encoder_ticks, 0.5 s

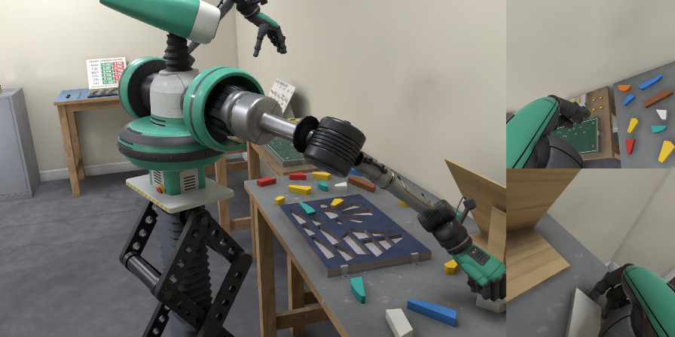R joints 50 84 -87 78 39 -44 125, 392 -676 869, 29 -1 -96, 3 -100 2, 43, tips 15 7 125, 15 86 126, 6 43 73, -10 40 65, -21 39 59. L joints 100 48 -53 105 75 -108 48, 456 195 1358, 0 0 -100, -100 0 0, 96, tips 15 12 123, 21 -106 124, 4 -106 125, -13 -107 122, -28 -104 102. Torso joints 364. Base. Camera -585 -1166 1522, 54 78 -32, 81 -58 -5
2622,3003,1058,2939,2490,1547,3469,43,15,7,125,15,86,126,6,43,73,-10,40,65,-21,39,59,3189,2598,1440,3238,2904,816,2594,96,15,12,123,21,-106,124,4,-106,125,-13,-107,122,-28,-104,102,364,0,0,2048

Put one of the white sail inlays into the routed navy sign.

2619,2998,1057,2932,2487,1549,3473,22,15,14,125,15,78,126,6,43,71,-10,40,63,-21,39,57,3189,2598,1440,3238,2905,816,2594,96,15,12,123,21,-106,124,4,-106,125,-13,-107,122,-28,-104,102,364,0,0,2048
